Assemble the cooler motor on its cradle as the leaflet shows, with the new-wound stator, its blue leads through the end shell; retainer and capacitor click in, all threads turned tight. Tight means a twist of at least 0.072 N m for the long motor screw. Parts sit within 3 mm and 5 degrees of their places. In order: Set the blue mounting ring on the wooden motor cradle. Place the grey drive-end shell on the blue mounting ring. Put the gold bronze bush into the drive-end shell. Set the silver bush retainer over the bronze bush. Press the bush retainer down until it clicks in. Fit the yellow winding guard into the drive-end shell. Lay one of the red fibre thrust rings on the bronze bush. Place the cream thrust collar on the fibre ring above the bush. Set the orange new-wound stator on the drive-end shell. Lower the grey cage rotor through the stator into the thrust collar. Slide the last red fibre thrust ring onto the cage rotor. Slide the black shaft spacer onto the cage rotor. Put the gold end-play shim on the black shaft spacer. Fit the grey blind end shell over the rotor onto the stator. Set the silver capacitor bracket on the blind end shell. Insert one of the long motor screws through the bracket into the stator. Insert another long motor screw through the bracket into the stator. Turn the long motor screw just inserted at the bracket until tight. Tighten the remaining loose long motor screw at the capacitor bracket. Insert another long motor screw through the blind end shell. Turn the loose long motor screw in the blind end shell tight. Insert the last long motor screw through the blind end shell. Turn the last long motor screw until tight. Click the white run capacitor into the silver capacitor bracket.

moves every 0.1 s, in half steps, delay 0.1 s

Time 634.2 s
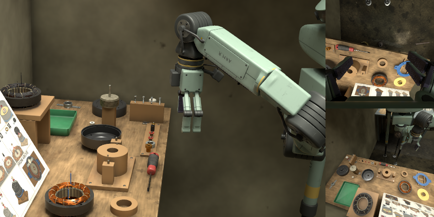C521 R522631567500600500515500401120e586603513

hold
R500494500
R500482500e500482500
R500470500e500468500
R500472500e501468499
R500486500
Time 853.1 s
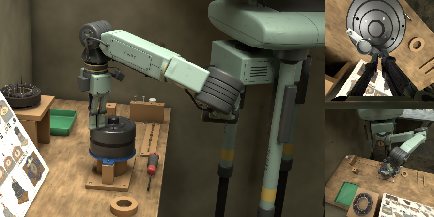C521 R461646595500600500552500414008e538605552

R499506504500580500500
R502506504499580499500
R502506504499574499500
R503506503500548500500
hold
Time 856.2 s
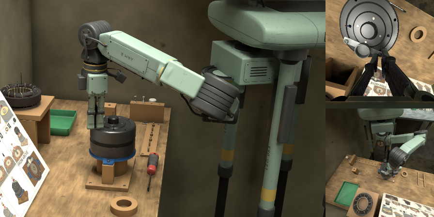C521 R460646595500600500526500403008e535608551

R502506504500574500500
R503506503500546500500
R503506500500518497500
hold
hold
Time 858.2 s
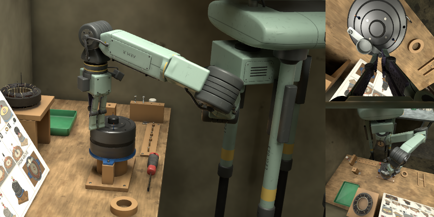C521 R461646595500600501559500420008e539603553

hold
hold
hold
hold
hold
R499504499499504501500
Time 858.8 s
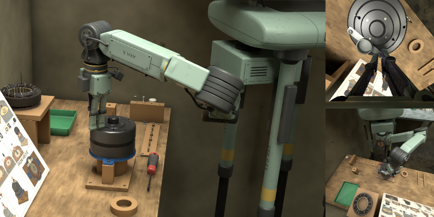C521 R461646595500600501560500420008e538603553

R499504501499530501500
R497504503500560500500
R497506503500576500500
R499506504500578500500e480534490
R499506504500580500500
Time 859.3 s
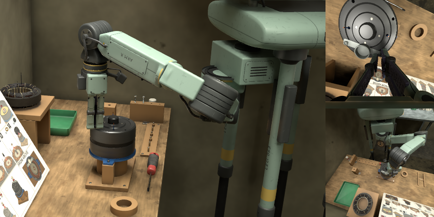C521 R460646596500600500521500402008e536608551

R502506504500578500500
R501506501500550500500
R503506500499522499500
hold
hold
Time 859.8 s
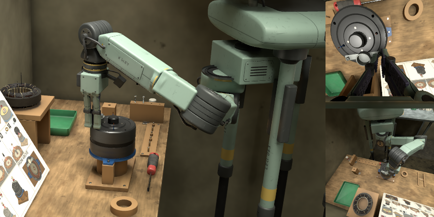C521 R460646596500600500477500403007e532615549

R501504499499502499510
R503504497500494500507
R504504496500452500500
R503504494500408497500e526458510
R503504494500386497500
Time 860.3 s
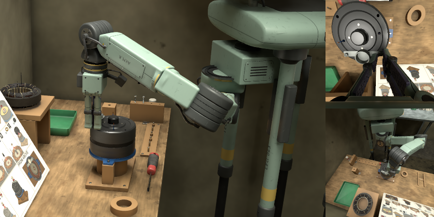C521 R460646596499600500500500400013e533613550

R503504494500390500500
R501504496500430500500
R500504497500472500500
hold
hold
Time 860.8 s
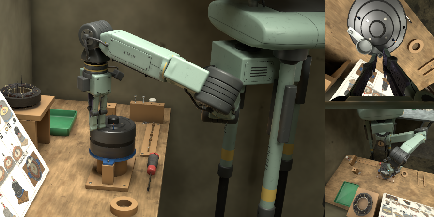C521 R461646595500600500560500420014e538604553

R499504499500502500486
hold
hold
hold
hold
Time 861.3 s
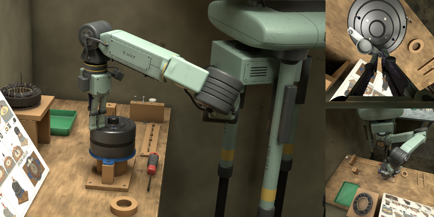C521 R461646595500600501559500419008e538604553

hold
hold
hold
hold
R497504500499520501500
R497506503499552501500e490518493
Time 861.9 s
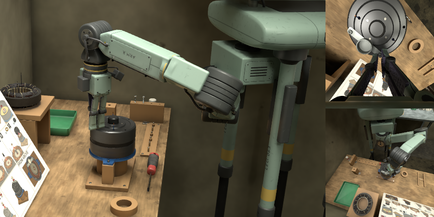C521 R461646595500600500558500419007e538604552

R497506503500572500500
R499506504500578500500
R499506504500578500500
R502506504500580500500
R501506501500560500500
